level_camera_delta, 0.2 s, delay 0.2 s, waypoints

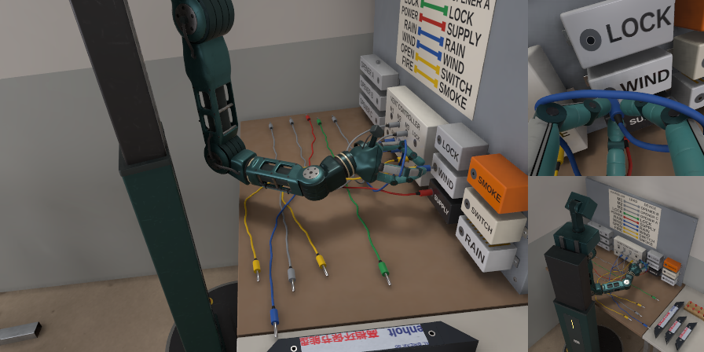R 305 478 745, 97 20 -14, -24 67 -70, 12, tips 0 -15 150, 12 7 150, -12 7 150. Base. Camera 605, -6 52 85, 99 11 0

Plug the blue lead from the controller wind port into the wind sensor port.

R510500502500500500488t500511495i484491491m515491492 B500500500
